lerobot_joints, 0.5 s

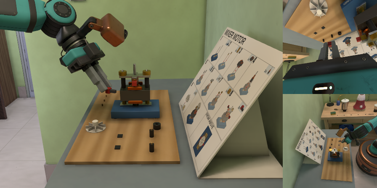R joints -31 -7 107 -37 64 74, 628 205 139, 53 -30 -79, 50 87 1, 13. Camera 691 -532 379, 5 94 -34, 100 -6 -3
{"j1.pos": -31.3, "j2.pos": -6.7, "j3.pos": 107.5, "j4.pos": -36.6, "j5.pos": 63.7, "j6.pos": 73.5, "grip.pos": 12}

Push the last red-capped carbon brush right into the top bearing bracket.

{"j1.pos": -39.7, "j2.pos": 5.1, "j3.pos": 91.1, "j4.pos": -38.0, "j5.pos": 87.5, "j6.pos": 96.9, "grip.pos": 0}
